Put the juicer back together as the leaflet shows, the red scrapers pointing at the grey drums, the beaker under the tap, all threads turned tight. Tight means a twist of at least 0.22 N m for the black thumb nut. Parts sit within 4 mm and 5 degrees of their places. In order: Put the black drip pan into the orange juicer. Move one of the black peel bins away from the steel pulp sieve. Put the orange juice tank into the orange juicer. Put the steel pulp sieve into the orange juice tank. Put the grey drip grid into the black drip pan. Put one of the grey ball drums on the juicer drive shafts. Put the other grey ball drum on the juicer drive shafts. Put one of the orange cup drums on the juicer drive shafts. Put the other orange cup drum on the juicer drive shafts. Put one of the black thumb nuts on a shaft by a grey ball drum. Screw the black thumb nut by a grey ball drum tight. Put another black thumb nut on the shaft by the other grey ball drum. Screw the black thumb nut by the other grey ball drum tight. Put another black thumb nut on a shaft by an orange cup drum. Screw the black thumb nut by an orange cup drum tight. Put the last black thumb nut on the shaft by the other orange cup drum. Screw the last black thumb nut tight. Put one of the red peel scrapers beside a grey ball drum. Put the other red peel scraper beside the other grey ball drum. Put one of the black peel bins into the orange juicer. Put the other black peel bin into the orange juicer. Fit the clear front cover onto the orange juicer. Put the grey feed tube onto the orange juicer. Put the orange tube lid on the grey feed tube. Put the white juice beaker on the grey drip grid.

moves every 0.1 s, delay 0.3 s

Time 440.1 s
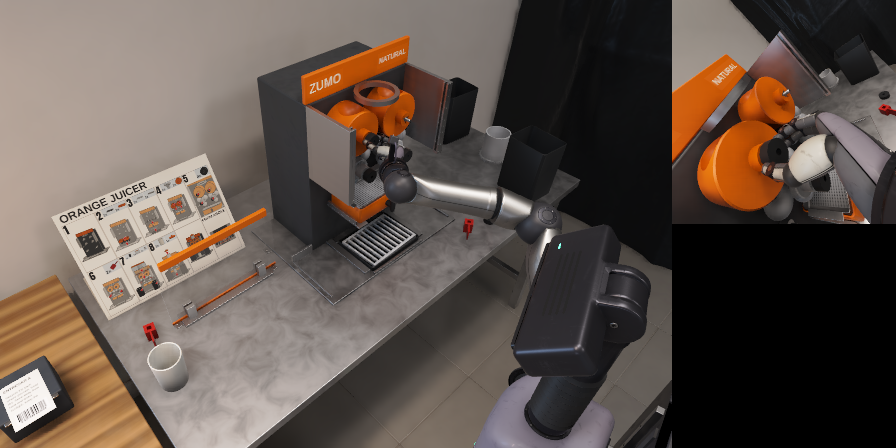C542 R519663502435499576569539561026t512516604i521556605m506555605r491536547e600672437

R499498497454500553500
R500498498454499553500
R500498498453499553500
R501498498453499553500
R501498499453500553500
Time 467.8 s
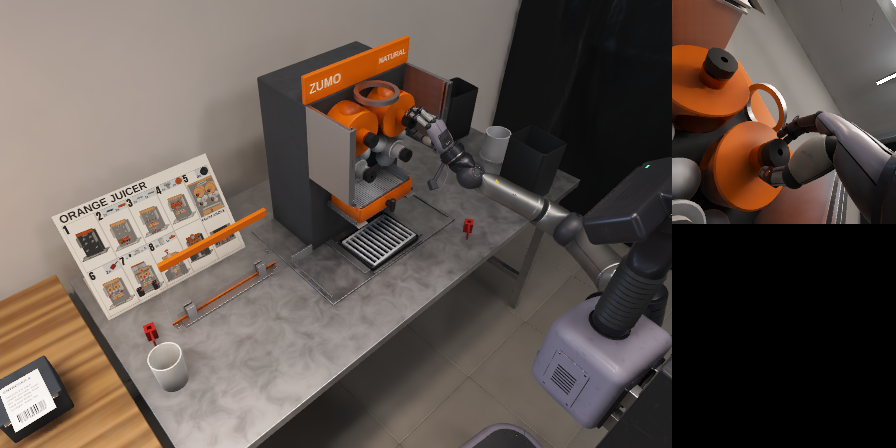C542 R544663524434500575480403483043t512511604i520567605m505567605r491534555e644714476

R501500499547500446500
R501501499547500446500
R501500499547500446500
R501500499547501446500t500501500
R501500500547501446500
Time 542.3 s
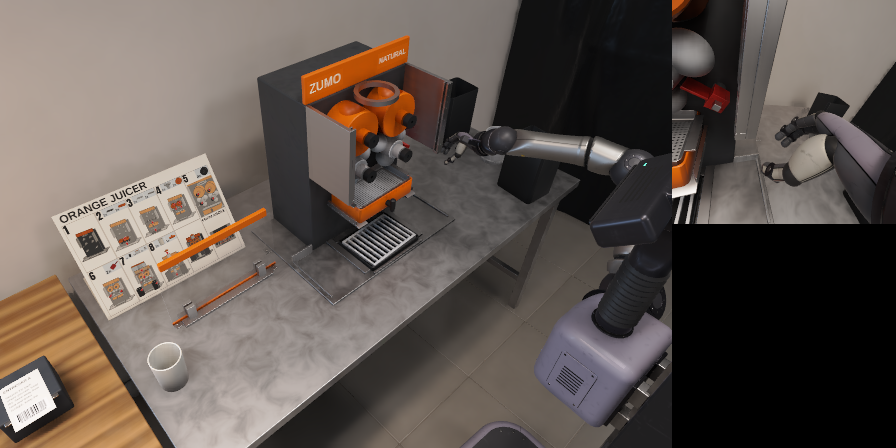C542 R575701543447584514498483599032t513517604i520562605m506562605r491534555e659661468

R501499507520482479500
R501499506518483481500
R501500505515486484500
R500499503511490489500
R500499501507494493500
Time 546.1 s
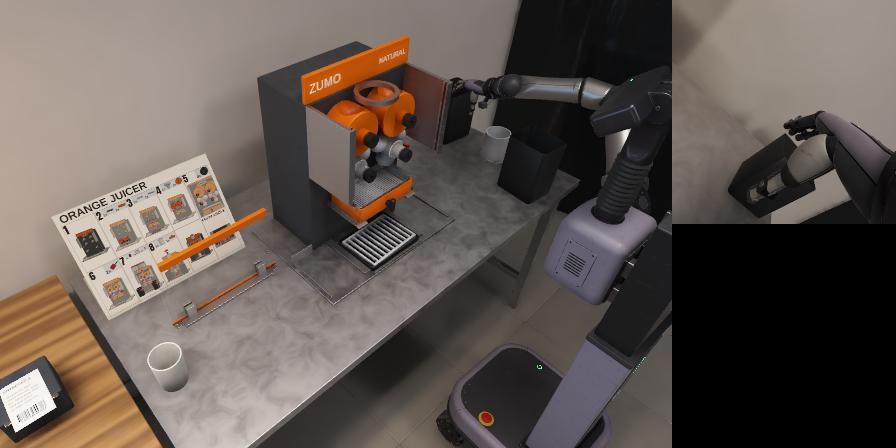C542 R603701623476591535449458575080t513489603i518589604m503590605r489590602e683661542

B524459502
B521465502
B517472501
B512479501
B507487501
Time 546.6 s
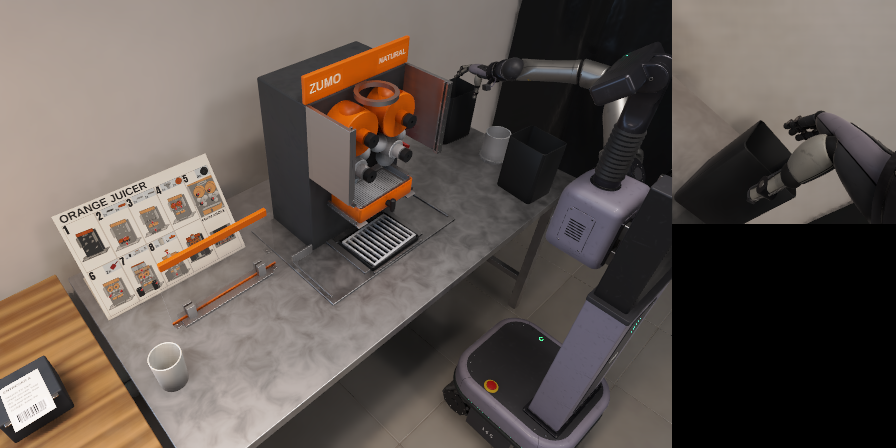C542 R612702650476591534448458574080t513489603i518589604m503590605r489590602e693661570

B503495500
hold
hold
hold
hold
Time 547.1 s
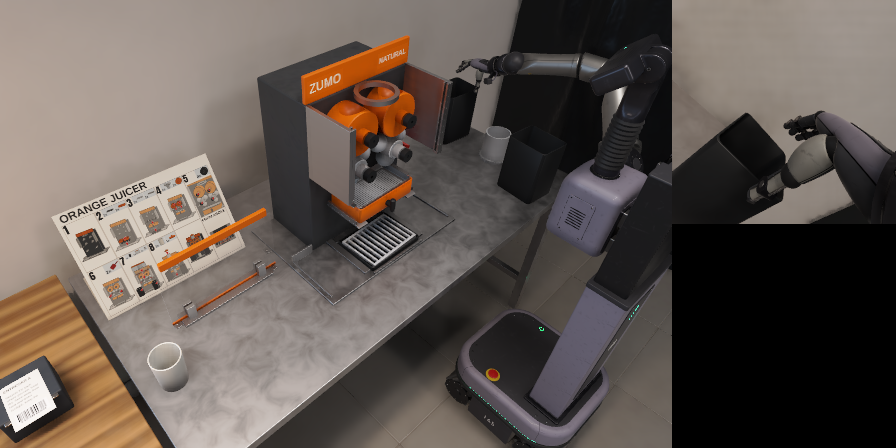C542 R615701659476591534448458574080t513489603i518589604m503590605r489590602e697661581

hold
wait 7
Rt500510501i500492501m500494500r500495500
Rt500517501i500485501m500487500r500488500
Rt500515501i500486501m500487501r500488500
Rt500512500i500489500m500488500r500488500
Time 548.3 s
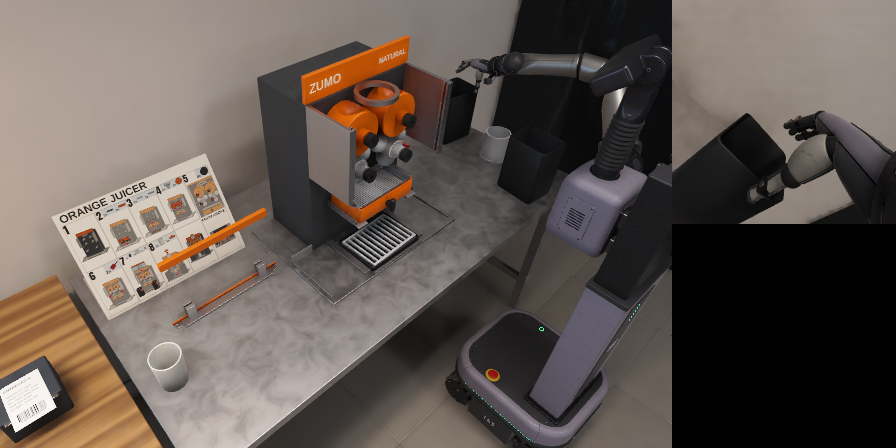C542 R614701658476591534448458574080t513489603i518589604m503590605r489590602e697661581

Rt500513500i500489500m500488500r500488500
Rt500512500i500489500m500488500r500488500
Rt500510500i500489500m500488500r500488500
Rt500503500i500494500m500495500r500495500
Rt500502500i500496500m500495500r500495500
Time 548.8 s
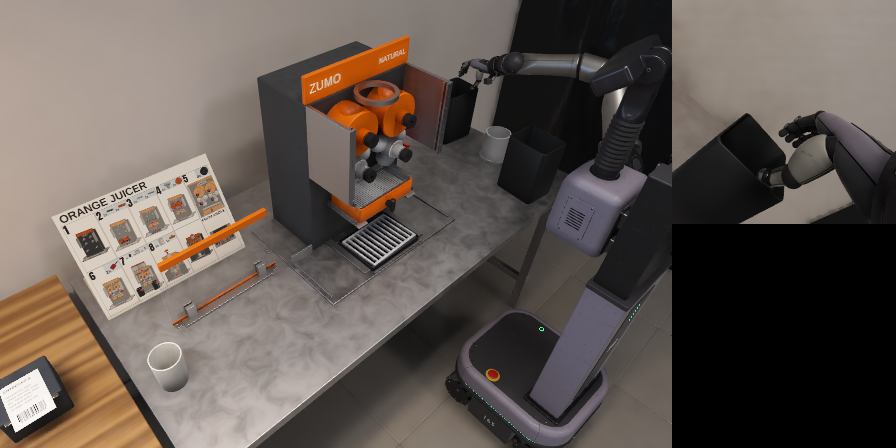C542 R614701658476591534448458574047t513510605i518569606m504571605r489572602e697661581

Rt500502499i500497499m500499499r500497500
Rt501510498i500493498m500496499
Rt500503500i500498500m500499500
R500501499t501509498i500496499m500497499
R501507499t499496501i500504501m500500501
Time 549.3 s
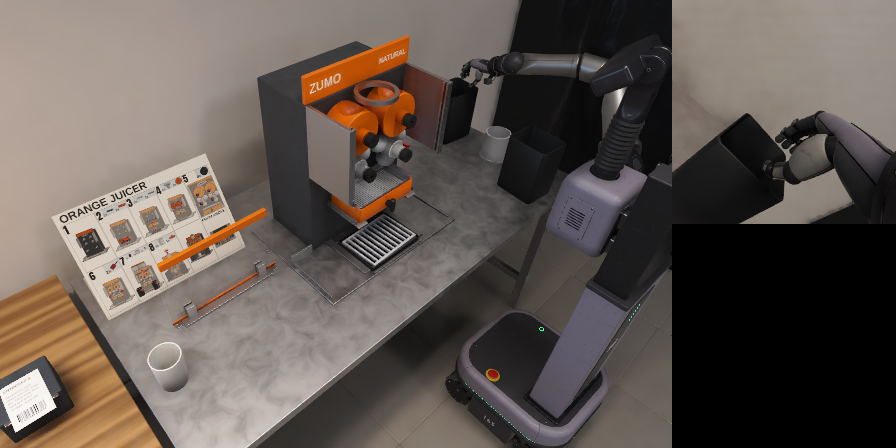C542 R614701658476591534448458574027t513519604i518558605m504560605r489560602e697661581

R502516499500501500500
R504528499m500501501
R504537498501502500500
R503537499t500499500
R501531498
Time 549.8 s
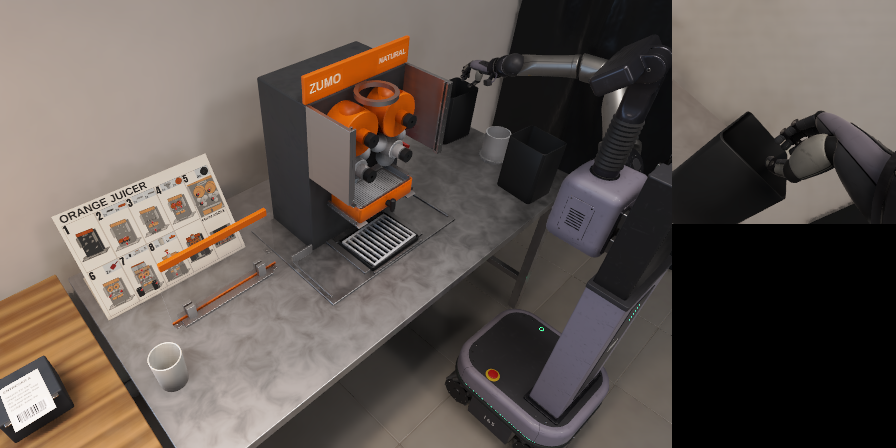C542 R615703658476591535448458574022t513523604i518557605m504558605r489560602e697662581

R500521499
R500513499
R500507499
hold
hold
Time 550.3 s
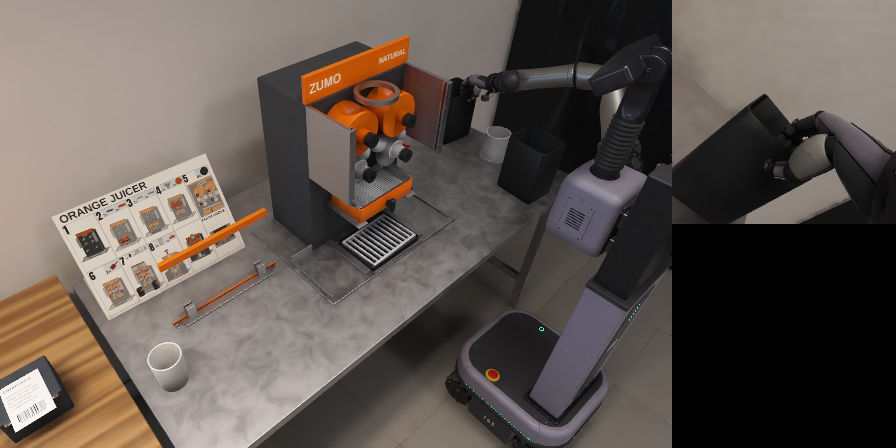C542 R616717658476590536449457575025t512520604i518559605m504559606r489560602e697666584

Rt500505500i500495500m500494500r500495500
hold
Ri500494500m500494500r500495500
Rt500504500i500494500m500494500r500495500
Rt500504500i500494500m500494500r500495500
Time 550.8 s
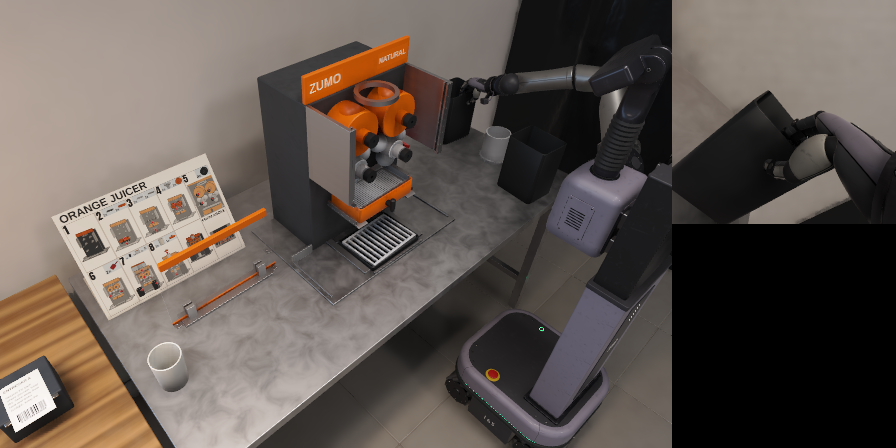C542 R616719658476590536449457575023t512521604i518558605m504557606r489558602e697667585

Rt500504500i500494500m500494500r500495500
Rt500504500i500494500m500494500r500494500
Rt500504500i500494499m500494499r500494500
Rt500504500i500499499m500499499r500494500
Rt500502499i500498499m500499499r500492500
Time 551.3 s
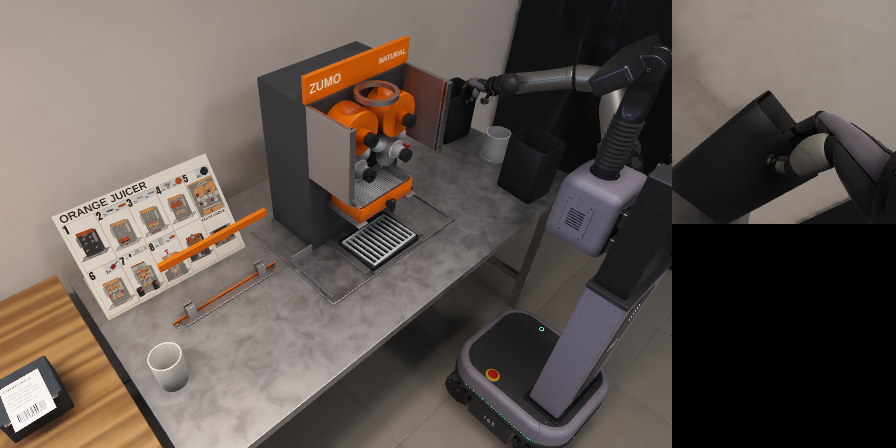C542 R616719658476590536449457575007t513528604i518548606m504547606r489550602e697667585

Rt501510496i499494498m500496498r501497499
Rt502518492i499489496m500493497r501495498
R500498499t503522490i499488495m500493497r501494497
R499492499i499488495r501495498
R499484499
